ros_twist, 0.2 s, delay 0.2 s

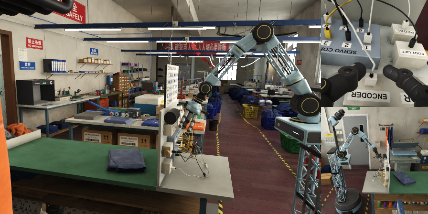R 777 -77 352, 43 -4 -90, 9 100 0, 26, tips 0 -25 176, 30 124 157, 0 24 178, -30 124 157. Base. Camera 876 1412 702, 4 -99 -15, -100 -5 3

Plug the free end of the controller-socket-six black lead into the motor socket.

twist: {linear: {x: -0.189, y: -0.015, z: 0.038}, angular: {x: 0.02, y: 0.28, z: -0.07}}
gripper: {position: 0.057}
thumb: {thumb_x: 0.000, thumb_y: -0.036, thumb_z: 0.000}
index: {index_x: 0.000, index_y: 0.000, index_z: 0.000}
middle: {middle_x: 0.000, middle_y: 0.035, middle_z: 0.000}
ring: {ring_x: 0.000, ring_y: 0.000, ring_z: 0.000}
cmd_vel: {linear: {x: 0.000, y: 0.000}, angular: {z: 0.00}}
